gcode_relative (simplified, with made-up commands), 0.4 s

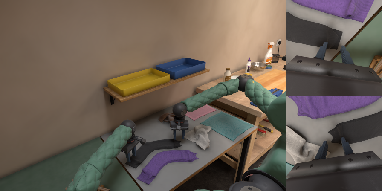R 661 -48 57, 0 0 -100, 57 82 0, 44. L 709 294 57, 0 0 -100, -37 93 0, 44. Camera -49 678 856, 75 -50 -43, -57 -82 -6

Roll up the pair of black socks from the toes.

T1 G91 G1 X-1.7 Y-1.6 Z4.9
T2 G91 G1 X0.1 Y0.6 Z4.8
